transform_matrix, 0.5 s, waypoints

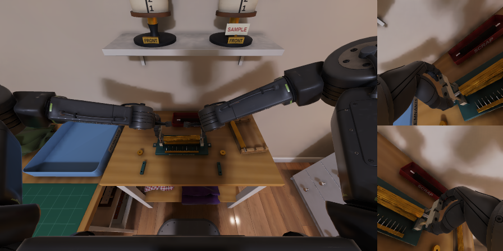R 498 -70 134, 0 -1 -100, 99 -13 0, 49, tips 13 5 105, 20 73 106, 5 60 105, -8 34 54, -18 33 49. L 500 143 135, 0 -1 -100, -99 -11 0, 55, tips 13 -4 104, 20 -73 105, 5 -70 105, -8 -34 54, -18 -33 48. Base. Head 0 49. Camera 132 1 586, 66 0 -75, 0 -100 0
right matrix: 0.126 0.992 0.000 0.498 0.992 -0.126 -0.012 -0.070 -0.012 0.001 -1.000 0.134; gripper: 0.049; thumb: 0.013 0.005 0.105; index: 0.020 0.073 0.106; middle: 0.005 0.060 0.105; ring: -0.008 0.034 0.054; little: -0.018 0.033 0.049
left matrix: 0.113 -0.994 -0.002 0.500 -0.994 -0.113 -0.005 0.143 0.005 0.003 -1.000 0.135; gripper: 0.055; thumb: 0.013 -0.004 0.104; index: 0.020 -0.073 0.105; middle: 0.005 -0.070 0.105; ring: -0.008 -0.034 0.054; little: -0.018 -0.033 0.048
base: 0.000 0.000 0.000
head: 0.002 0.852

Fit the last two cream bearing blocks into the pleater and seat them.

right matrix: 0.127 0.992 0.000 0.498 0.992 -0.127 -0.012 -0.070 -0.012 0.002 -1.000 0.118; gripper: 0.034; thumb: 0.013 0.012 0.105; index: 0.019 0.065 0.105; middle: 0.005 0.060 0.106; ring: -0.008 0.034 0.053; little: -0.017 0.033 0.048
left matrix: 0.114 -0.994 -0.001 0.500 -0.993 -0.114 -0.005 0.143 0.005 0.002 -1.000 0.119; gripper: 0.039; thumb: 0.013 -0.008 0.104; index: 0.020 -0.068 0.105
head: 0.004 0.851
